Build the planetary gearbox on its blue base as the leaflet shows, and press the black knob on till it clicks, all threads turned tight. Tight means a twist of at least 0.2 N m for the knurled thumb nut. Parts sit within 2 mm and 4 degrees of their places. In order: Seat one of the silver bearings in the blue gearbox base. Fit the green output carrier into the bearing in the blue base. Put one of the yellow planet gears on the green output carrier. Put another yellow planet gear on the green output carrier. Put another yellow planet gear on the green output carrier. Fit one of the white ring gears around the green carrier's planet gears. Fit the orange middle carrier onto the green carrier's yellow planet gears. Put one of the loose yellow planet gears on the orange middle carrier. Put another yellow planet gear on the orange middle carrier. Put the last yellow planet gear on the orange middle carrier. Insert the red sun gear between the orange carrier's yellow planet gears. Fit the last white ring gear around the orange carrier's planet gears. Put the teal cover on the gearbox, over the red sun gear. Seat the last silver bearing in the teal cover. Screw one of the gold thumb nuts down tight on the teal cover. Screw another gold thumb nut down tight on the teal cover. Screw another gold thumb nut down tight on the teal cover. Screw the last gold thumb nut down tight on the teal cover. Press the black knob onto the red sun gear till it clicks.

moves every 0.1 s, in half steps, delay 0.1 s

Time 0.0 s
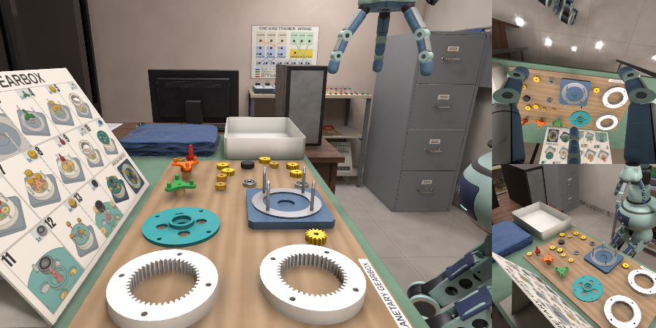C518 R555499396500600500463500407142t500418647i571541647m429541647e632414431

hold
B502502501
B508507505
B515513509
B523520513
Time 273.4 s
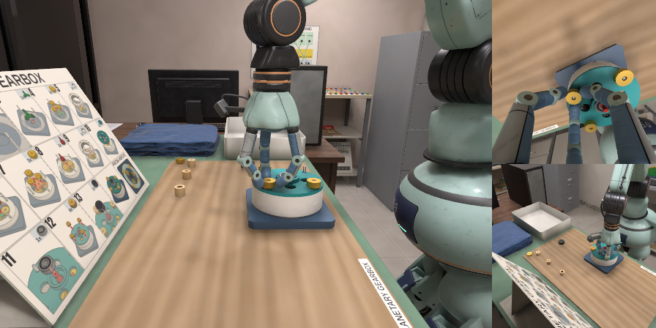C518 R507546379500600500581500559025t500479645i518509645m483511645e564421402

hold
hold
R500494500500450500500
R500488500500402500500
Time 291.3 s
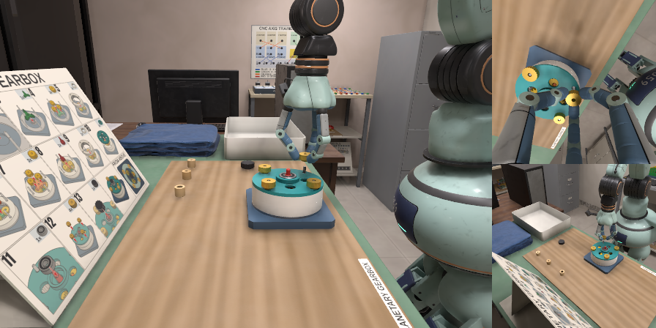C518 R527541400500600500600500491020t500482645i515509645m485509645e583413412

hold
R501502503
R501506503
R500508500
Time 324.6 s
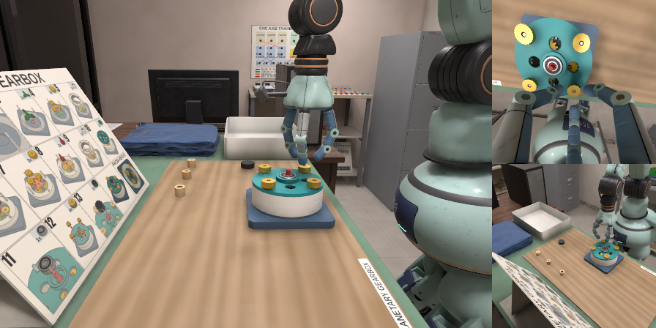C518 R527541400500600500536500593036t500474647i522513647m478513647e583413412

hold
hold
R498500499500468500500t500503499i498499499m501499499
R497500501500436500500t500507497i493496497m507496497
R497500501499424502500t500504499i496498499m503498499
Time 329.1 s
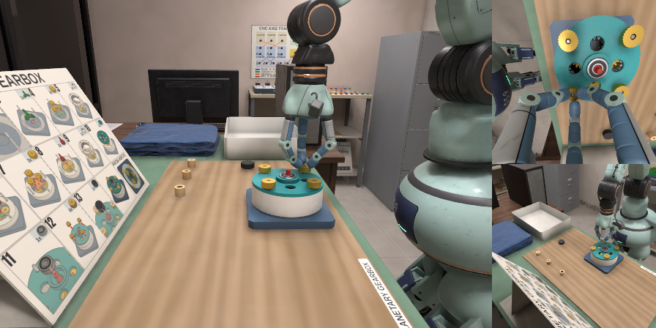C518 R526544400500600500416500554023t500480645i517509646m484510645e579414411

Rt500492502i504504501m495502501
Rt500498501
Rt500502499i500499500
Ri500499500
R500498500
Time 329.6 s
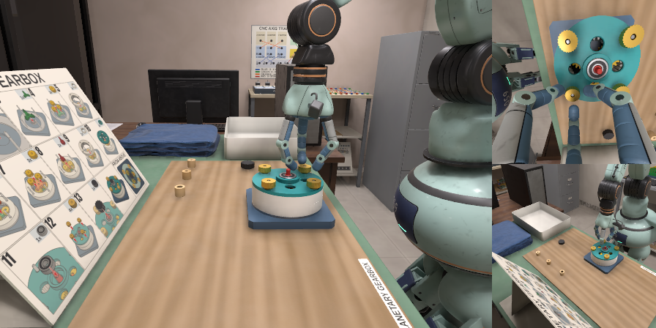C518 R526545400500600500416500554034t500475647i521512647m479512646e579414411

R500486500
R496474507500494500500t500493500i506504500m494504500
R484474535500478500500
R468482565500462500500i505503500
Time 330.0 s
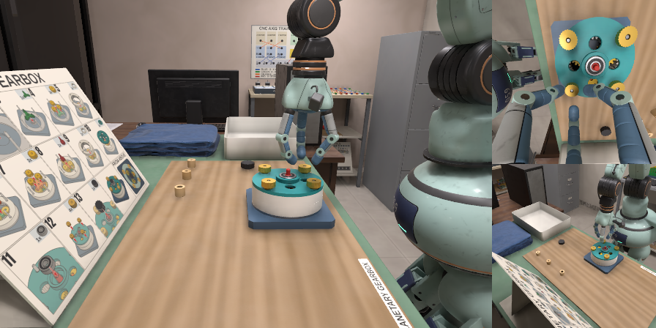C518 R526541401500600500414500550038t500473646i523513647m477513646e581413412

R454496587500450500500
R450508596503442499500
R450516600502434501500
R450520600502430501500
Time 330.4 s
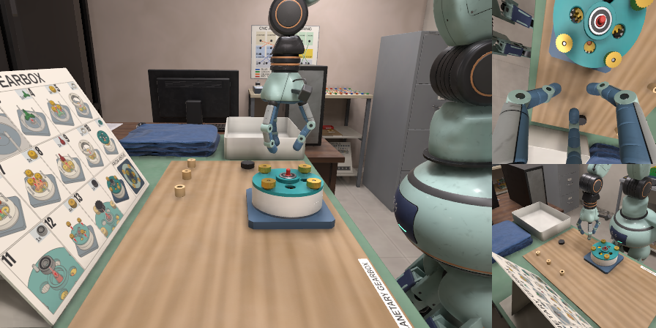C518 R515541423500600499400500507047t500469646i527515647m473516646e574416416

R450526598502432501500
R450532598502432501500
R452540595502438501500
R458546584502446501500
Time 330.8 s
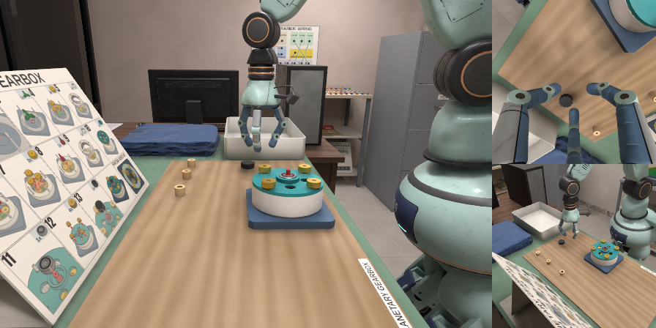C518 R505546441500600499407500464047t500469646i527515647m473516646e565421422

R470548557502458501500
R484544530504472502500
R494526511504486502500
hold
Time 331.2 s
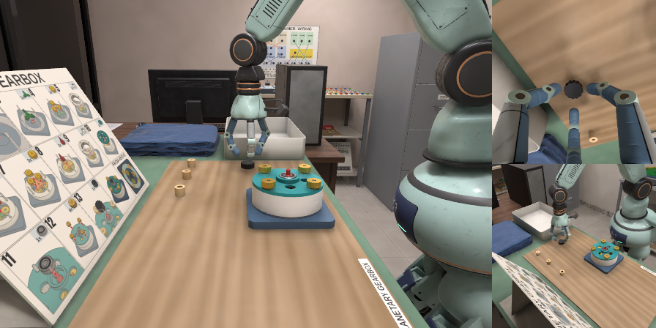C518 R500556452500600500420500440047t500469646i527515647m473516646e555429430

hold
R500502500
R500508500
R500516500
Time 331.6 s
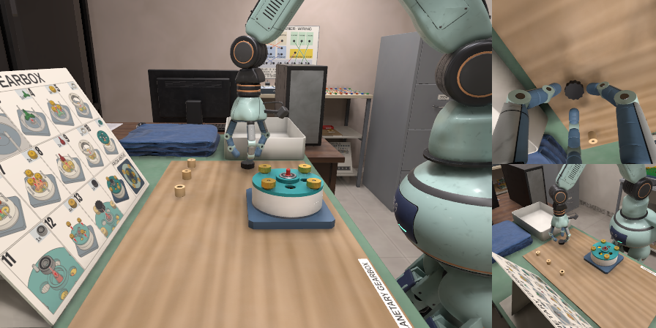C518 R500557452500600500420500439047t500469646i527515647m473516646e554430430

R498524499
R498526499t500504500i496498500m503498500
R501520498
R501512498t500504500i496498500m503498500
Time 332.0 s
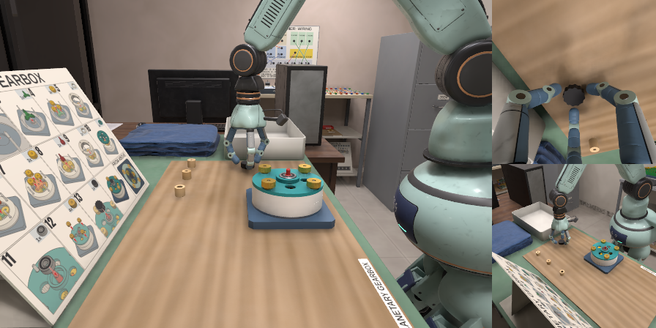C518 R499562452500600500420500439042t500472646i525514647m475515646e551432431

R500504500t500501500i499499500m501500500
Rt500506498i492495497m507496498
Rt500504500i496498500m503498500
Rm503498501
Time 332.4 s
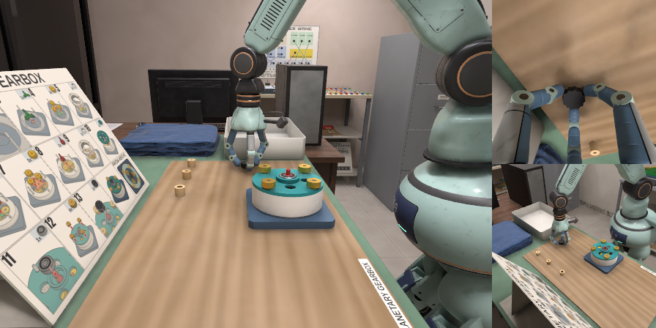C518 R499562452500600500420500439032t500476645i520511646m479513646e551432431

Ri498499500m502499500
Rt500509496i487492493m513493494
Rt500517492i478487487m522487487
Rt500519490i476486485m524486485
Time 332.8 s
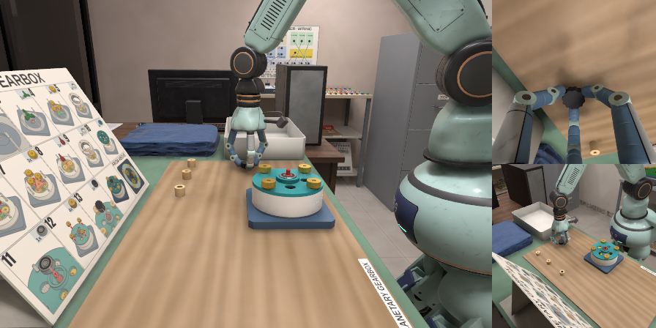C518 R499562452500600501420500439030t500477646i519511646m480512646e551432431

Rm523487486
Ri478487486
hold
Rt500517492
hold
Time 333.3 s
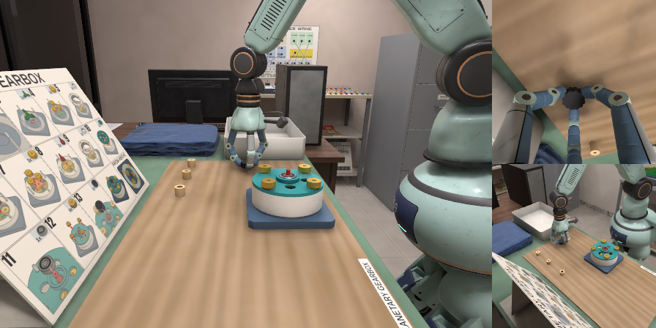C518 R499562452500600500420500439028t500478645i518511645m480511645e551432431

hold
R500492500
R501480498
R503462486
R508450468
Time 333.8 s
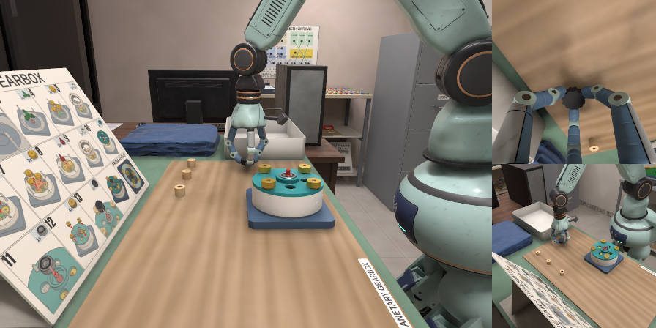C518 R500559451500600501420500440028t500478645i518511645m480511645e552431431

R517444441
R523444417498500499500
R525450405
R525458400
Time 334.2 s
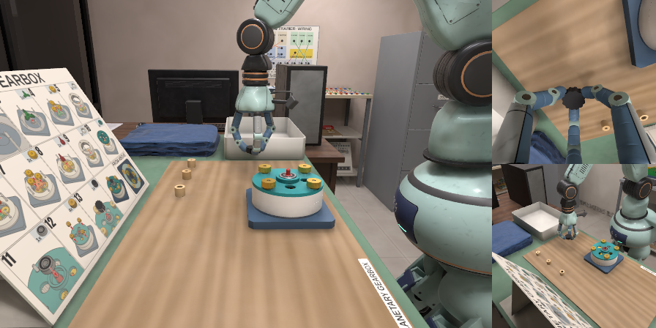C518 R504547437500600500420500440028t500478645i518511645m480511645e561423423

R526462399
R527466397
R529470393
R528476395
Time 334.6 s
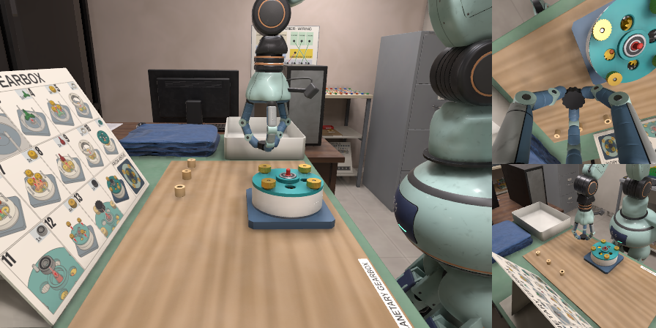C518 R511538412500600501420500440028t500478645i518511645m480511645e574416413

R527482397
R527490401
R521506425
R513520455
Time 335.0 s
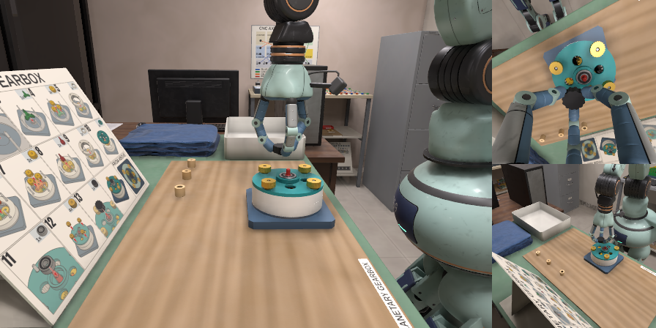C518 R516536394500600501420500440028t500478645i518511645m480511645e578415410

R504518480498502499500
R501506494
Ri478486487m523488487
hold
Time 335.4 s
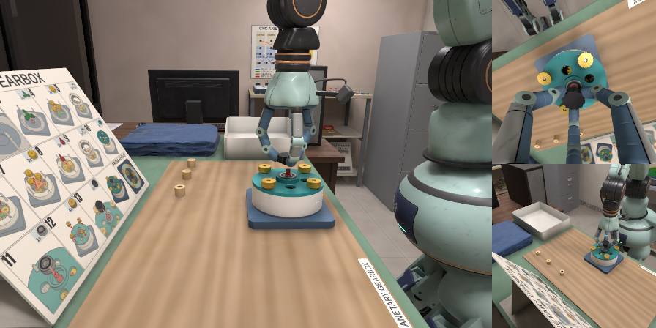C518 R517539389500600500420500440028t500478645i518511645m480511645e576415408

hold
R500502500500494500500
R501502498500490500500
R501502498500490500500
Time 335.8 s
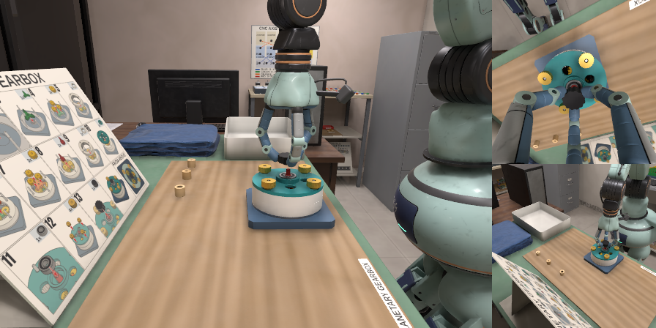C518 R517539389500600500422500438028t500478645i518510645m480512645e576415408

R501504498500490500500
R501506498
R500508500
R500510500
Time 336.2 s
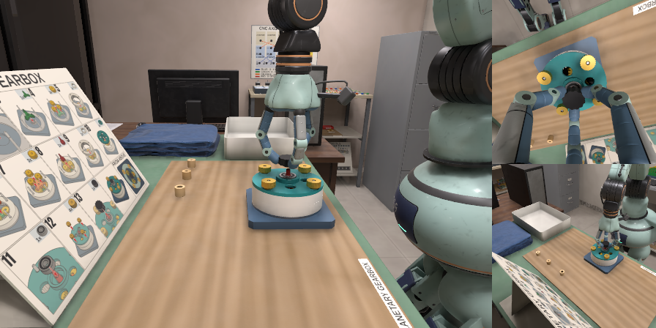C518 R517540389500600500425500434028t500478645i518510645m480512645e575416408

R502510501
R500510500
R500510500
R500510500
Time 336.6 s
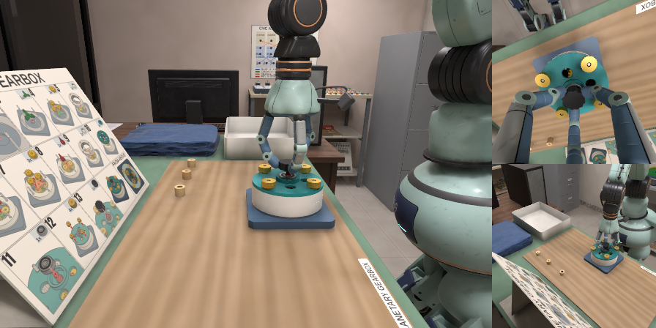C518 R517542389500600500425500434028t500478645i518510645m480512645e573416407

R500508500
R500508500
R500506500
R500506500
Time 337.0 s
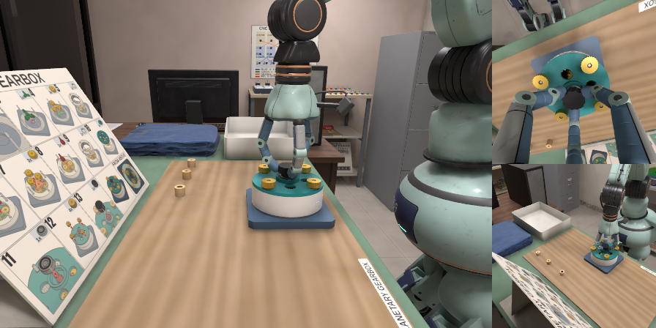C518 R517544389500600500425500434028t500478645i518510645m481512645e572417407

R500500500
hold
hold
hold
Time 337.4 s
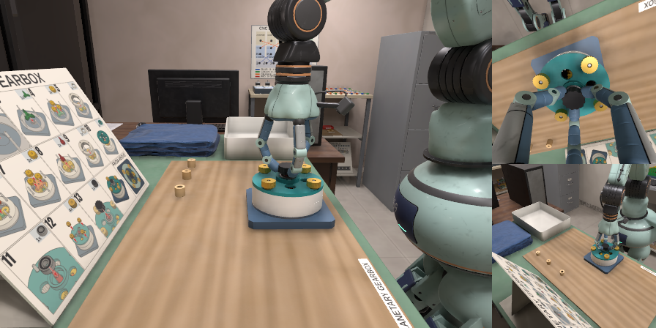C518 R517544389500600500425500434028t500478645i518510645m481512645e572417407

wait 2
R500502500
R500504500
R500508500
R500510500
R500512500
R500516500
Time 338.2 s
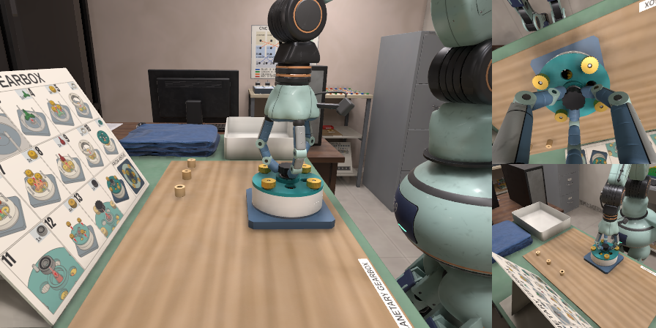C518 R517544389500600500425500434028t500478645i518510645m481512645e572417407

R502518501
R500518500
R498500499
R500500500
